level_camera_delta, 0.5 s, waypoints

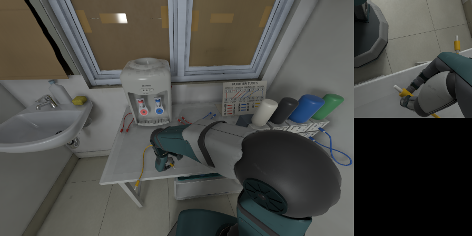R -31 592 300, 46 80 38, -64 60 -48, 1, tips 16 35 124, 16 58 126, 7 45 63. Base. Camera 1397, 0 66 75, 100 0 0

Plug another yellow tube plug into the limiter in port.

R525533448501498501499t505530486i507470485 B500500500
